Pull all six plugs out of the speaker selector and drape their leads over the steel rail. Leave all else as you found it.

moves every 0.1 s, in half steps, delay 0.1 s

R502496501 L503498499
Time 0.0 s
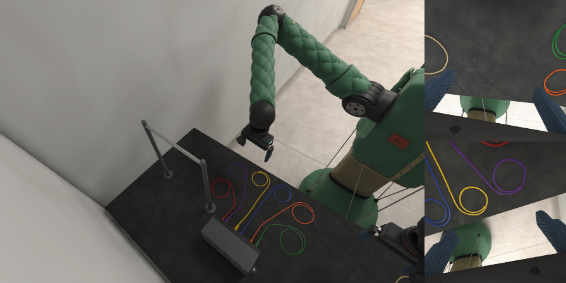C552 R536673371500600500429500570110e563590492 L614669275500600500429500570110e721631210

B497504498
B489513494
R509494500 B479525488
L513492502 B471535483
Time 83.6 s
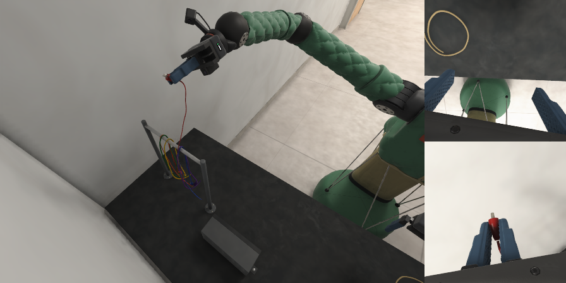C552 R475565347434513426442554561013e589595481 L637669280500600500435500576110e738631207

R564560571480504468500e518562578
R558574564481504467500e515568571
R546578551484508465500e511560554
R533578537486510466500
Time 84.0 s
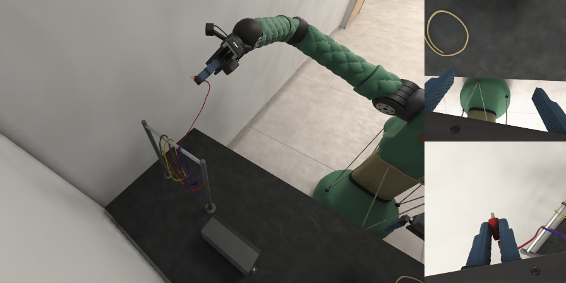C552 R488578363435517426459574553013e595608501 L637669280500600500435500576110e738631207

R524582527488512465500
R519588523488512465500
R513596516488512465500
R509602510487512467500
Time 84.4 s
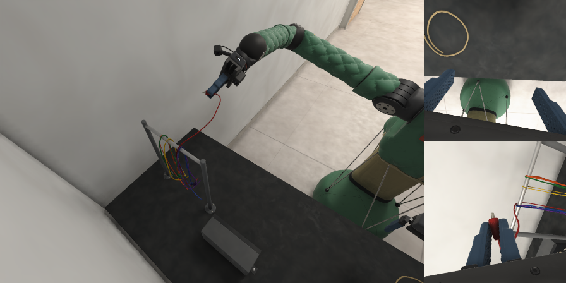C552 R493596370435526429484587547013e597618509 L637669280500600500435500576110e738631206

R504610506486512464500
R501608503486512464500e492528499
R501606498486512464500
R499600493487512467500
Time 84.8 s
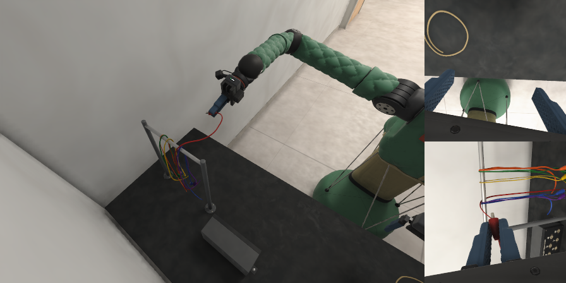C552 R493618371436535432510592538013e597625512 L637669280500600500435500576110e738631207

R497588490487510467500
R497586486487510467500
R493588480489512468500
R487588473492512471500e473482459
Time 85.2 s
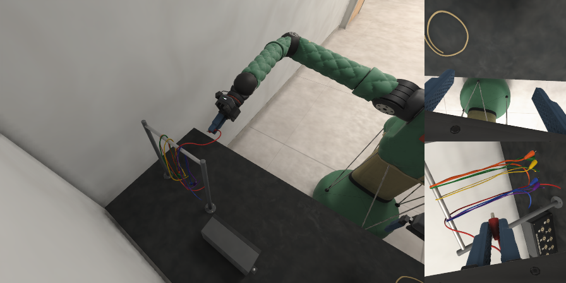C552 R492639369441544433535589527013e596628510 L637669280500600500435500576110e738631207

R481594467493512474500e467478448
R478598459496512477500e461472435
R475598449496514477500e455466419
R472594441496514477500
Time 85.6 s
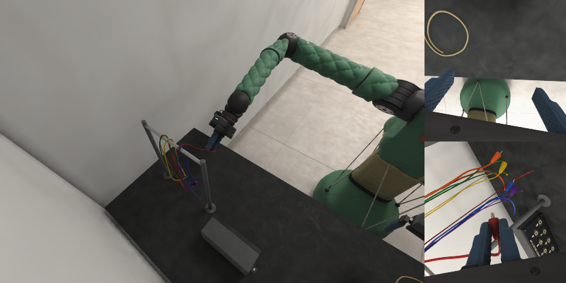C552 R487659362444552435554582519013e591624502 L637669280500600500435500576110e738631207

R470584441496512479500
R470576441497512480500
R475558449498510484500e461478405
R483540461498508488500e473472418
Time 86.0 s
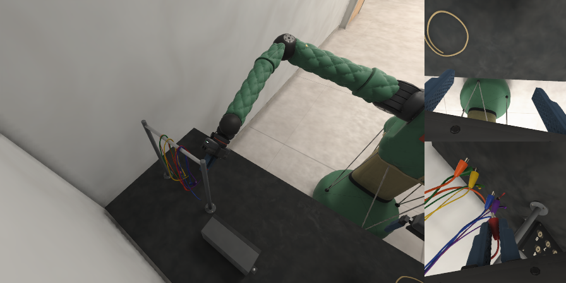C552 R480679350448559439569572511013e582618485 L637669280500600500435500576110e738631207

R493518480499506493500e482482443
Re489492468
R504496501500500500500
R504494501
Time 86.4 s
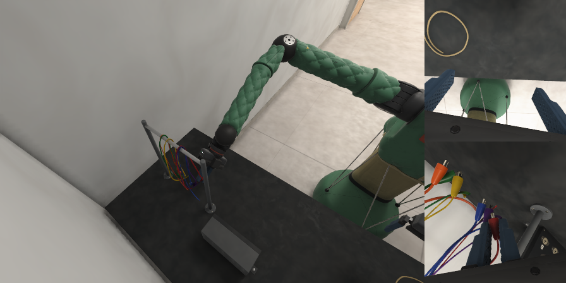C552 R477685345449562441573568507013e579614476 L637669280500600500435500576110e738631207

hold
R504496500500500500516
R504496500
hold
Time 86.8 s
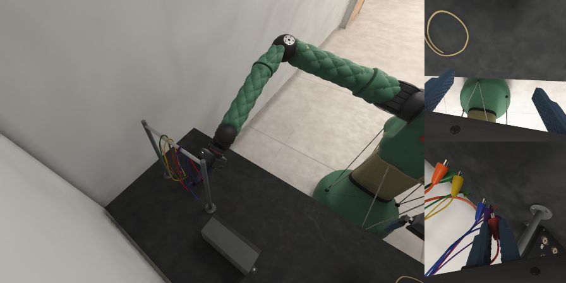C552 R477685345449562440573568508013e579614476 L637669280500600500435500576110e738631207

hold
R506494502
R516482515
R527468528
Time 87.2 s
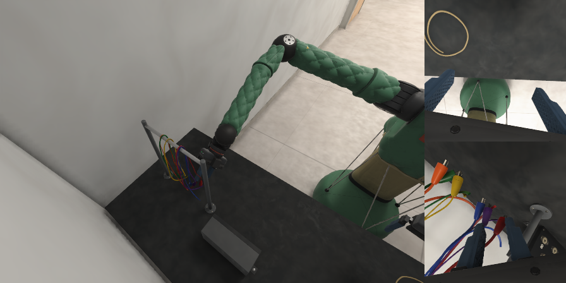C552 R478685345449562440573568508029e579614476 L637669280500600500435500576110e738631207

R542454545
R550448557500500500540
R557452566500500500540
R560460571500500500540
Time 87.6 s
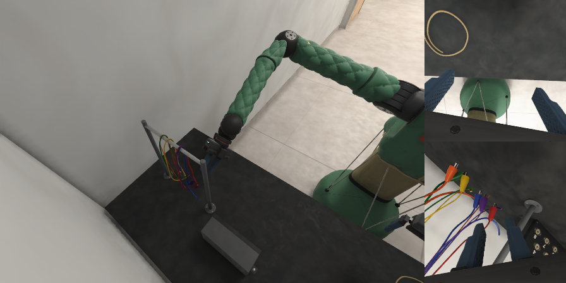C552 R485677354449562440573568507029e585615489 L637669280500600500435500576110e738630207

R563468575500500500540
R563474579501500498525
R561478574
R557480568
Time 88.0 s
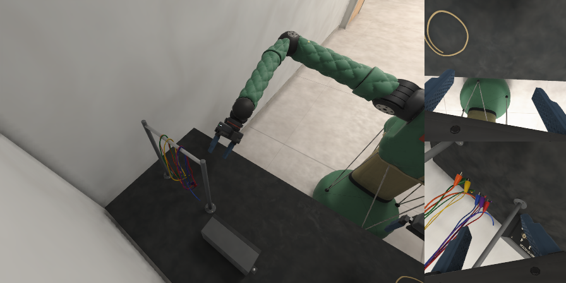C552 R497670369449561440573568507077e594626508 L637669280500600500435500576110e738631207

R547484555502500501500
R533488541
R520492521
hold
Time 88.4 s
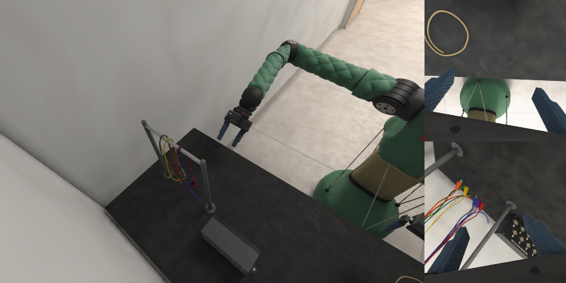C552 R506667381448562440573568507077e602643520 L637669280500600500435500576110e738631206

hold
R502494501
hold
hold
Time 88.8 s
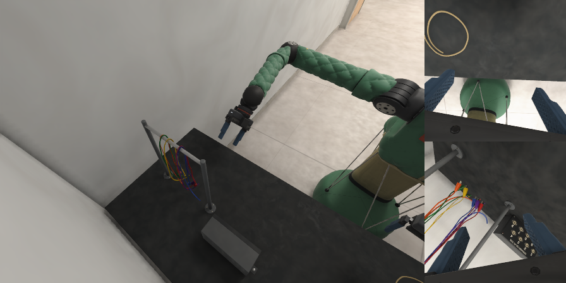C552 R507667382449562441573568508077e603645521 L637669280500600500435500576110e738631206

hold
hold
hold
hold
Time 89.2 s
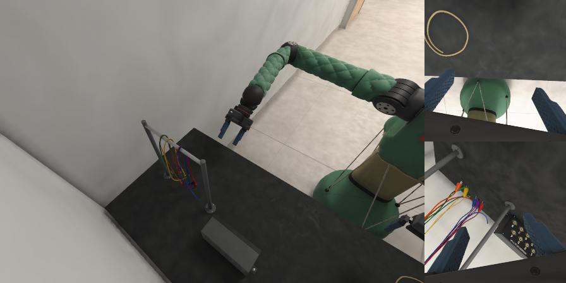C552 R507667382449562441573568508077e603645521 L637669280500600500435500576110e738631207

hold
hold
hold
hold
